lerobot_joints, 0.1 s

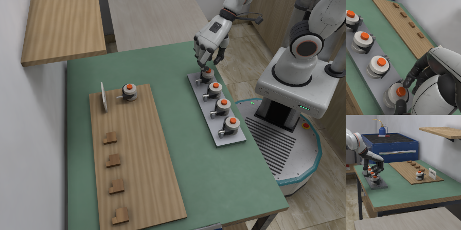R joints 70 -20 143 36 52 -102, 304 -278 77, 5 -1 -100, 97 -23 5, 16, tips 24 42 154, 23 95 161, 9 62 105, -14 57 94, -31 56 85. Torso joints 383. Base. Camera 1125 85 827, -53 -36 -77, -55 84 -1
{"j1.pos": 69.6, "j2.pos": -20.0, "j3.pos": 142.7, "j4.pos": 35.8, "j5.pos": 51.6, "j6.pos": -102.3, "grip.pos": 11, "thumb_x.pos": 24.4, "thumb_y.pos": 41.7, "thumb_z.pos": 154.3, "index_x.pos": 23.2, "index_y.pos": 95.3, "index_z.pos": 161.4, "middle_x.pos": 9.3, "middle_y.pos": 61.8, "middle_z.pos": 105.4, "ring_x.pos": -13.7, "ring_y.pos": 56.6, "ring_z.pos": 93.8, "little_x.pos": -30.6, "little_y.pos": 55.7, "little_z.pos": 84.8, "t1.pos": 383.5, "forward.pos": 0.0, "left.pos": 0.0, "turn_left.pos": 0.0}

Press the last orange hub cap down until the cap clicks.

{"j1.pos": 66.5, "j2.pos": -17.7, "j3.pos": 141.5, "j4.pos": 37.5, "j5.pos": 48.3, "j6.pos": -100.2, "grip.pos": 10, "thumb_x.pos": 24.6, "thumb_y.pos": 41.2, "thumb_z.pos": 154.4, "index_x.pos": 24.2, "index_y.pos": 91.3, "index_z.pos": 157.4, "middle_x.pos": 9.2, "middle_y.pos": 61.9, "middle_z.pos": 104.7, "ring_x.pos": -13.7, "ring_y.pos": 56.6, "ring_z.pos": 93.8, "little_x.pos": -30.4, "little_y.pos": 55.8, "little_z.pos": 84.8, "t1.pos": 383.8, "forward.pos": 0.0, "left.pos": 0.0, "turn_left.pos": 0.0}
